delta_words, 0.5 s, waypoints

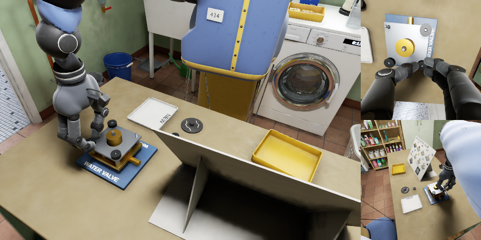R -219 455 443, 1 100 0, -46 0 -89, 12, tips 0 -17 175, 15 16 177, -15 18 178. Camera 552, 2 66 75, 100 -3 0

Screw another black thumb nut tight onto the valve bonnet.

R left 1 up 5 away 1 ccw 10 open 11t500494500i500507501m500506500
